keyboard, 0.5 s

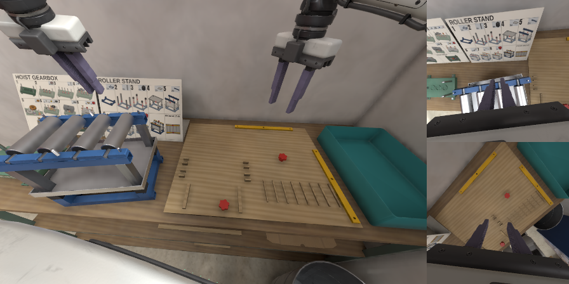R 206 224 385, 0 100 0, 55 0 -84, 53. L -347 185 404, -7 95 29, 100 6 4, 16. Base. Head 15 45. Camera 530, 0 71 70, 100 0 0

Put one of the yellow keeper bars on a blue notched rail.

R> d84 f73 s27 q15 x16
